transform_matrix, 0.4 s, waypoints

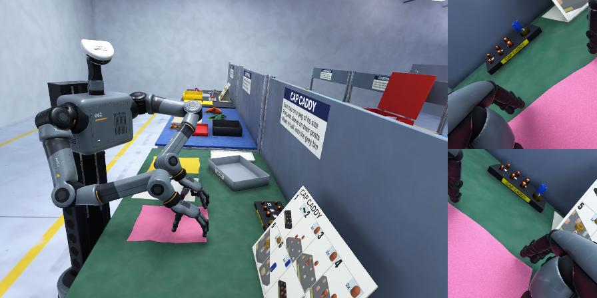R 627 -112 38, 2 1 -100, 87 50 2, 96, tips 17 -11 122, 29 102 125, 6 106 125, -18 104 121. L 543 43 37, 0 0 -100, -87 -50 -1, 96, tips 17 12 122, 29 -102 125, 6 -107 125, -13 -41 66. Base. Camera 1086 -833 665, -40 86 -33, 90 44 6
right matrix: -0.500 0.866 0.016 0.627 0.866 0.500 0.013 -0.112 0.003 0.020 -1.000 0.038; gripper: 0.096; thumb: 0.017 -0.011 0.122; index: 0.029 0.102 0.125; middle: 0.006 0.106 0.125; ring: -0.018 0.104 0.121
left matrix: 0.501 -0.865 0.004 0.543 -0.865 -0.501 0.004 0.043 -0.002 -0.006 -1.000 0.037; gripper: 0.096; thumb: 0.017 0.012 0.122; index: 0.029 -0.102 0.125; middle: 0.006 -0.107 0.125; ring: -0.013 -0.041 0.066
base: 0.000 0.000 0.000

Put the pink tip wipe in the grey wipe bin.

right matrix: -0.501 0.866 0.012 0.561 0.866 0.501 0.012 -0.161 0.005 0.016 -1.000 0.032; thumb: 0.017 -0.012 0.122; index: 0.029 0.106 0.124; middle: 0.006 0.106 0.124; ring: -0.018 0.107 0.121
left matrix: 0.501 -0.865 0.001 0.469 -0.865 -0.501 0.005 0.011 -0.004 -0.003 -1.000 0.031; thumb: 0.017 0.013 0.122; index: 0.029 -0.106 0.123; middle: 0.006 -0.107 0.124; ring: -0.013 -0.041 0.067
